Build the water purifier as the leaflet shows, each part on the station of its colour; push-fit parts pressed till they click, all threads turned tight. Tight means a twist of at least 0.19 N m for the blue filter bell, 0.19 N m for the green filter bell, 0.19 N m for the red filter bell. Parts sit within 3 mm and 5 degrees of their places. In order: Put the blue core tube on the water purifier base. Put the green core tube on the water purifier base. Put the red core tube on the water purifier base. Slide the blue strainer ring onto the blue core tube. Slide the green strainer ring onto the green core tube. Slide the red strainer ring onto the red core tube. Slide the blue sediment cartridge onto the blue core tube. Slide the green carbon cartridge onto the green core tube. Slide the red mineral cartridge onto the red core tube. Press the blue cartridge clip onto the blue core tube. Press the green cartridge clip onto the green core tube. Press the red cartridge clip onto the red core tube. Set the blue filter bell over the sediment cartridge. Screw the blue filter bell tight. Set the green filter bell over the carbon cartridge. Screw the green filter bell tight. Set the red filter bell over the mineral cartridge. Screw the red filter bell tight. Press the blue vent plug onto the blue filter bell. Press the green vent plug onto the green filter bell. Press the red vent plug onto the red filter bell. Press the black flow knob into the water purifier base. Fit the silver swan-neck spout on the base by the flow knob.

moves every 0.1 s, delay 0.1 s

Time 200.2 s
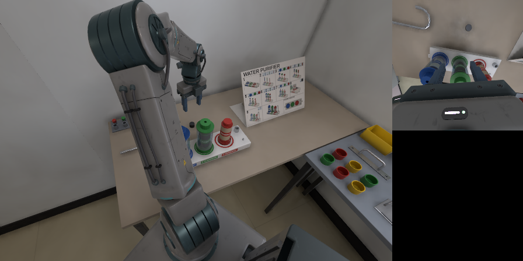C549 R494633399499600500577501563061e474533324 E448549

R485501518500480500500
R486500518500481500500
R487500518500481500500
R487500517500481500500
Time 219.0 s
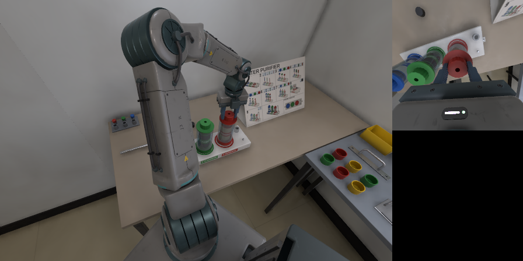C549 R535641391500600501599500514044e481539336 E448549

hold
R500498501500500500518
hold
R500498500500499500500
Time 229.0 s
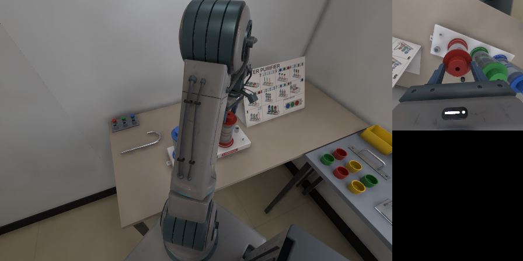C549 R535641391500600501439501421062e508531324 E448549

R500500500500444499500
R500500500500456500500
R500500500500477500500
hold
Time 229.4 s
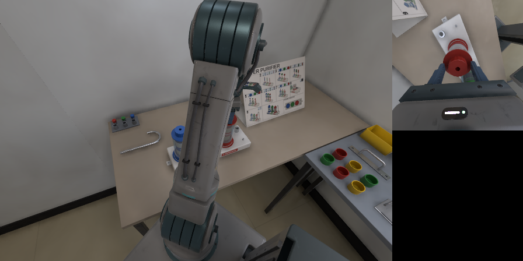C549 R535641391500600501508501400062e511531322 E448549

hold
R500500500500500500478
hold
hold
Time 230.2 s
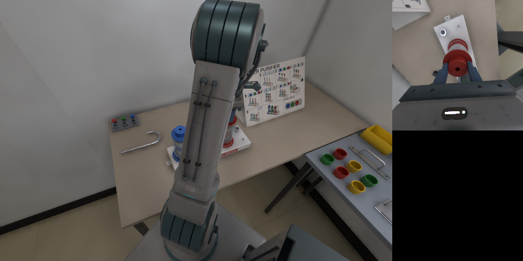C549 R535641391500600501508501400046e511531322 E448549

R500500500500558501500
R500500500500559501500
R500500500500559501500
R499500500500559501500
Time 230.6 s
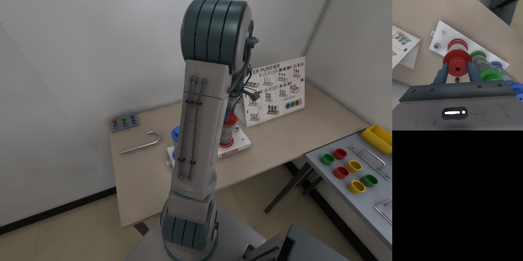C549 R535641391500600501437501423045e507531324 E448549

R499500500500559501500
R499500500501559501500
R499500500501559501500
R500500500500559501500
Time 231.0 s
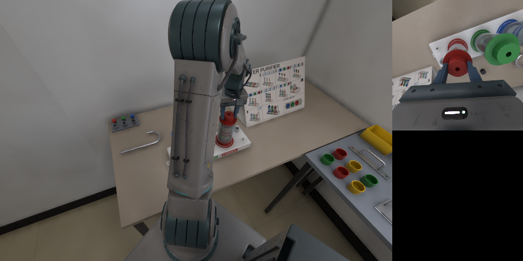C549 R535641391500600501400500495045e503532326 E448549

R500500500500559501500
R500500500500559501500
R499500500501559501500
R499499500501559501500
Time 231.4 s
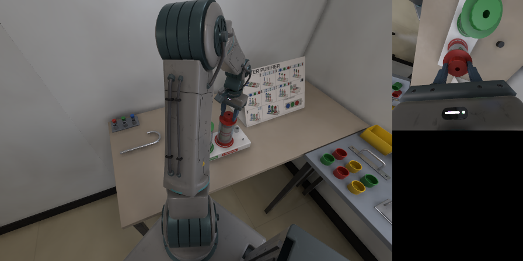C549 R535641391501600501429500570045e498533328 E448549

R499499500501559501500
R500499500501559501500e490503504
R500499500501559501500
R500499500501559501500
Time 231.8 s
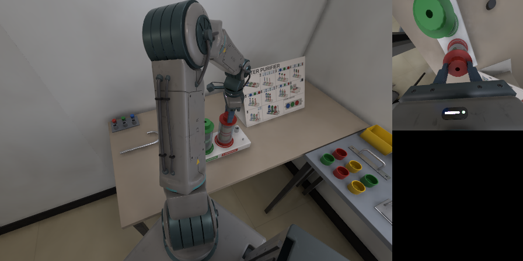C549 R535641391500600501504499600045e492534330 E448549

R500499500501559500500
R500499500501559500500
R500499500501559500500
R500499500501559500500
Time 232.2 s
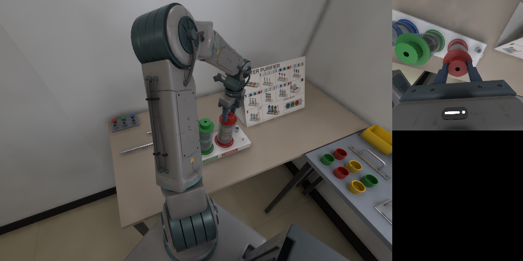C549 R535641391500600501577500564045e486537333 E448549

R500499500500559500500
R500499500500547500500
R500498500500525500500
R500499500
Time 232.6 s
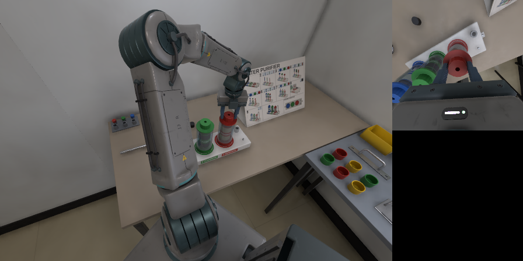C549 R535641391500600501600500493046e479541337 E448549

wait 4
R500500499
hold
hold
R500500499500523500500
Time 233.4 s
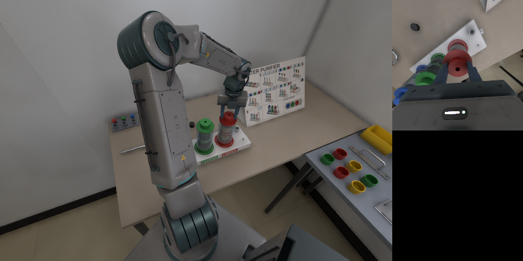C549 R535641391500600501599500487045e478541337 E448549

R500500499500540500500
R500500501500533500500
R500500501500516501500
hold
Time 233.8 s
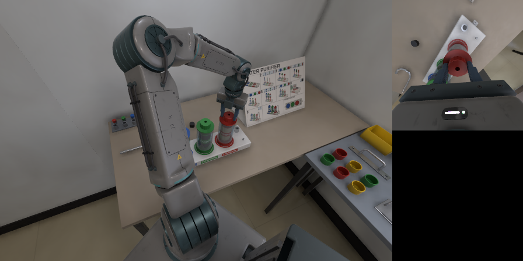C549 R535641391500600501588500453046e475543339 E448549

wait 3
R499501500
hold
hold
R499501500500502500515
hold
hold
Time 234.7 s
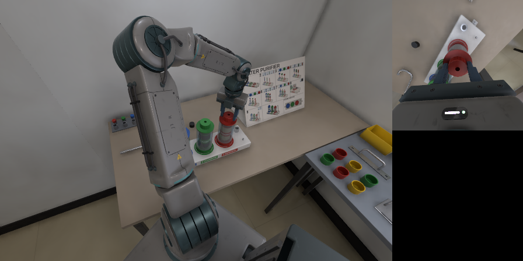C549 R535641391500600501587500452051e474544340 E448549

hold
R500492500
R500477500
R496466501500499500478
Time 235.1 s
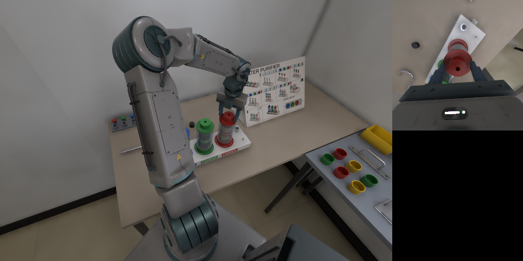C549 R535641391500600501587500450060e474544339 E448549

R490466503500496500500
R481476506499490501500
R474488510499485501500
R470499511499481501500
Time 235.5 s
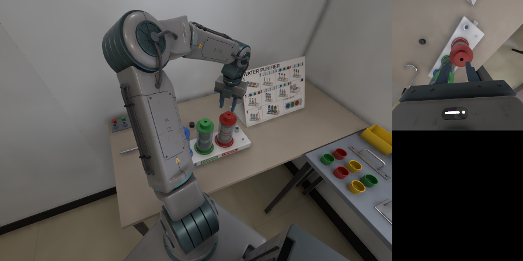C549 R531628393500600501590501456038e473539333 E448549

R469507511499480500500
R470511510499480500500
R471512510498480500500
R472511509498479500500
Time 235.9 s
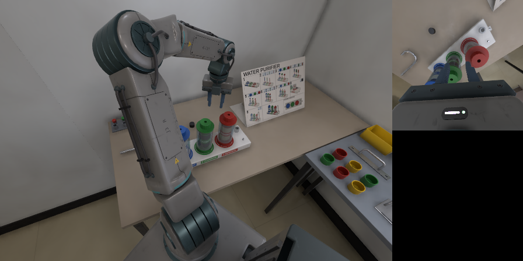C549 R518630397499600499598501482038e470539332 E448549

R473511509499479500500
R473511509499480500500
R474511509499480500500
R475510509499480500500
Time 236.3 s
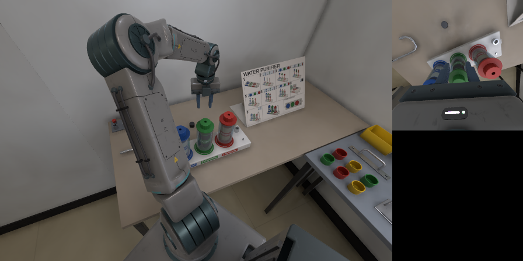C549 R507634401500600497599500511038e467541332 E448549

R476510508499480500500
R476510508499480500500
R476510508499479500500
R476510509499479500500
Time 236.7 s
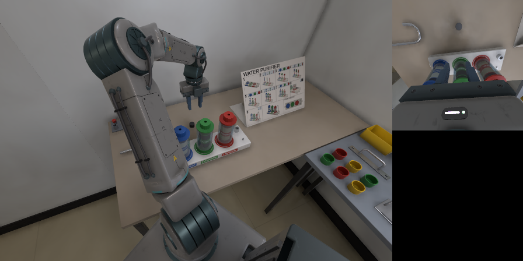C549 R497639404502600496592500539038e464543334 E448549

R477510508499480499500
R477510508499480499500
R476510508499480499500
R477509508499480500500
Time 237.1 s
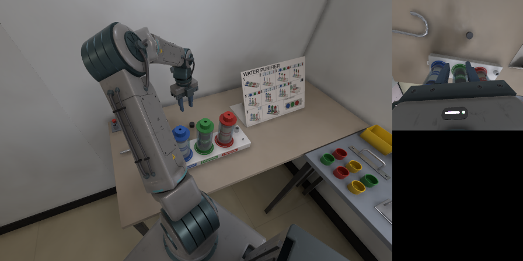C549 R487643408504600495577500564038e462545335 E448549

R477509508499480499500
R478509508499480499500
R477509509500480499500
R478510509500480499500
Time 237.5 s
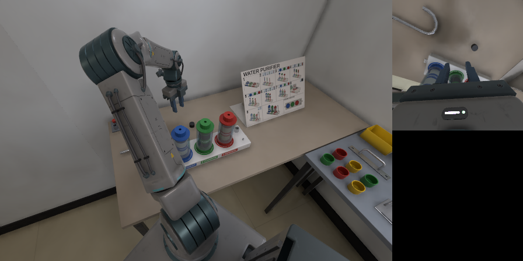C549 R478647411507600495556500583038e459548337 E448549

R477510508499479499500
R478510508499480499500
R478509509500480499500
R478509509500480499500
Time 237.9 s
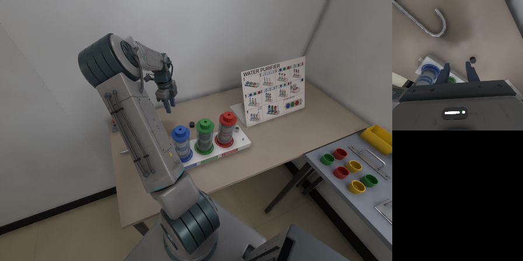C549 R469651414510599496530500595038e456551339 E448549

R477509509500479499500
R477510508500480499500
R477510509500480499500
R477509509500480499500
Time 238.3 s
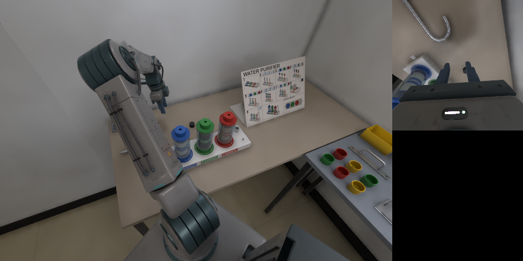C549 R458655418513599500498500600038e452556341 E448549

R477510509500480499500
R476510509501480499500
R476510509501479499500
R476510509501479499500
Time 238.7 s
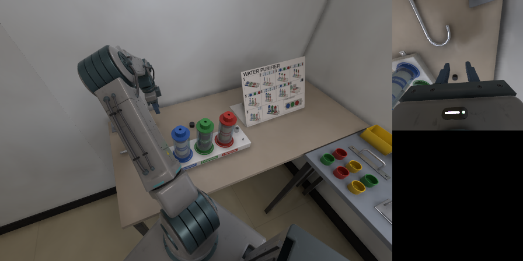C549 R450659422514599504473500596038e450559343 E448549

R475510510501480499500
R475510510500480499500
R474510510500480499500
R474511510501480499500
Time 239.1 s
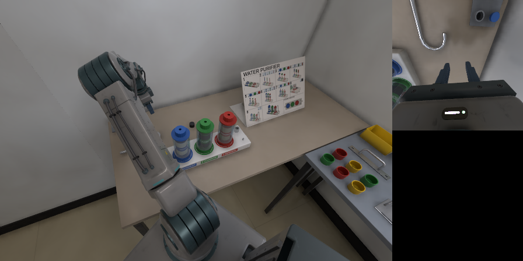C549 R438663426513599509443500582038e447565345 E448549

R473511510501480499500
R472511510501479500500
R473511511501479500500
R472512511501480500500
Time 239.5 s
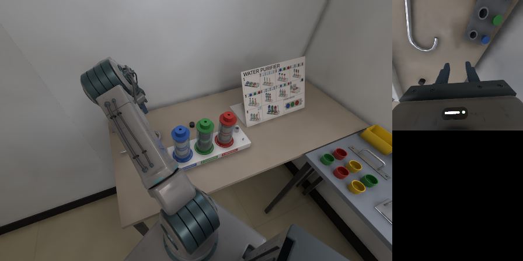C549 R428667430512598513424500565038e445569347 E448549

R471512511502480499500
R469513511502480499500
R468513511501480500500
R473514510501483500500
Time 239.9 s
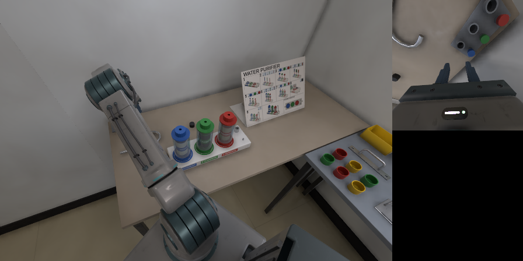C549 R416672434508598518409500541038e443577350 E448549

R481516507501487500500
R489513503501492500500
R496507501
hold
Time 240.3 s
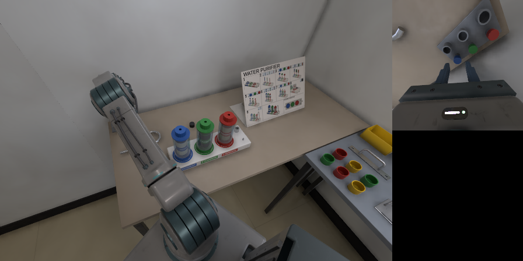C549 R408678437505598520403500523038e441585353 E448549

hold
R500500500
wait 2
R501506501
R502512503
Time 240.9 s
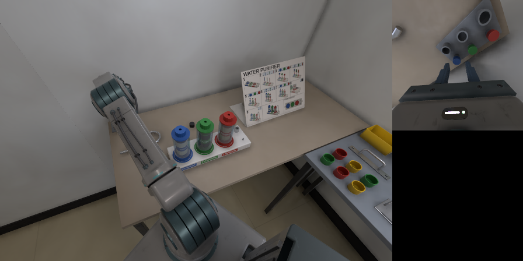C549 R408679437505598521403500522038e441586353 E448549

R502516502
R501513501
R500508500
hold
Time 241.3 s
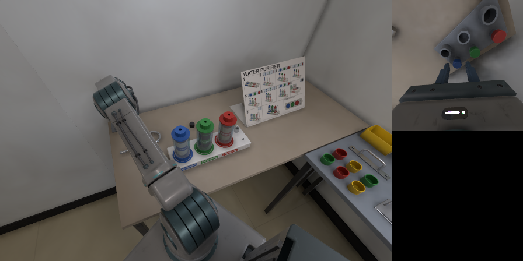C549 R408684438505598520403500522038e441589354 E448549

hold
hold
R500499499500500500462
R500500500
